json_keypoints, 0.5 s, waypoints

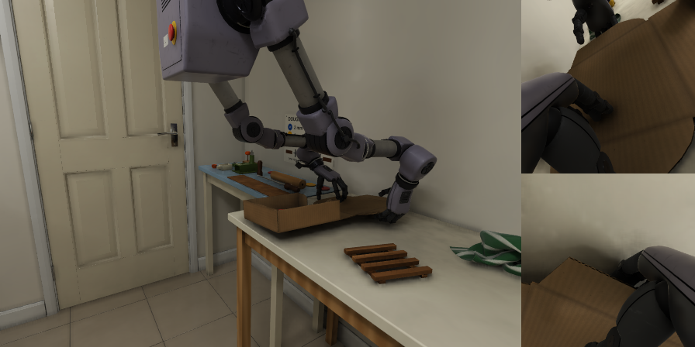R 589 -121 56, 19 89 -43, -8 -42 -90, 60, tips 15 9 124, 24 84 125, 5 85 126, -14 84 122, -36 84 109. L 555 108 22, 7 -15 -99, -29 94 -17, 88, tips 15 8 124, 25 -96 127, 5 -96 125, -15 -96 122, -38 -93 107. Base. Camera -250 -736 370, 48 85 -22, 87 -49 2
{"right": {"points": [566.3, -227.5, 107.0, 591.7, -104.5, 92.1, 585.3, -137.9, 19.9], "thumb": [15.1, 9.5, 124.3], "index": [23.9, 84.0, 125.1], "middle": [5.0, 84.6, 125.7], "ring": [-14.1, 84.5, 121.9], "little": [-35.9, 84.2, 109.3]}, "left": {"points": [546.1, 126.5, 140.7, 538.9, 159.4, 13.4, 570.3, 57.4, 31.3], "thumb": [14.6, 7.5, 124.0], "index": [24.9, -95.8, 127.2], "middle": [5.0, -95.6, 125.0], "ring": [-15.2, -95.7, 121.6], "little": [-37.8, -93.5, 107.4]}, "base": [0.0, 0.0, 0.000]}

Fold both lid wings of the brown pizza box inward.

{"right": {"points": [567.8, -232.6, 107.8, 592.8, -110.0, 89.7, 585.7, -144.8, 18.7], "thumb": [15.2, 9.4, 124.3], "index": [23.5, 84.2, 125.1], "middle": [5.0, 84.9, 125.7], "ring": [-14.5, 84.4, 121.5], "little": [-35.2, 82.8, 109.8]}, "left": {"points": [557.3, 102.3, 130.8, 543.4, 146.7, 13.1, 567.4, 70.4, 8.8], "thumb": [15.5, -17.7, 125.7], "index": [24.9, -90.9, 127.8], "middle": [5.0, -89.9, 125.0], "ring": [-15.1, -94.0, 121.7], "little": [-37.9, -92.9, 107.2]}, "base": [-0.3, 0.0, -0.001]}
